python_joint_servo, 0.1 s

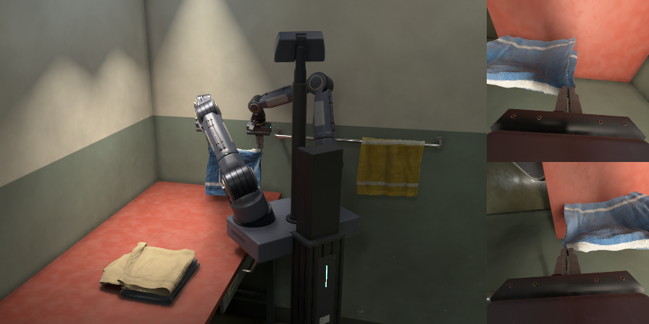R joints -19 26 7 95 -39 69 86, 481 -129 1117, 19 -18 -97, 70 72 0, 3. L joints -15 54 5 46 -17 74 -24, 659 53 1117, 18 -18 -97, 70 72 0, 3. Torso joints 583. Base. Camera -1423 964 1768, 84 -44 -32, -47 -88 -2
right.servo_j([-0.338, 0.447, 0.131, 1.654, -0.675, 1.198, 1.500])
right.gripper.move(0.003)
left.servo_j([-0.260, 0.937, 0.096, 0.795, -0.302, 1.291, -0.426])
left.gripper.move(0.003)
torso.move(0.583)
base.move(0.000, 0.000, 0.000)

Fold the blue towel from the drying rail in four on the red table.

right.servo_j([-0.336, 0.462, 0.123, 1.680, -0.686, 1.161, 1.522])
right.gripper.move(0.000)
left.servo_j([-0.250, 0.938, 0.094, 0.834, -0.304, 1.250, -0.426])
left.gripper.move(0.000)
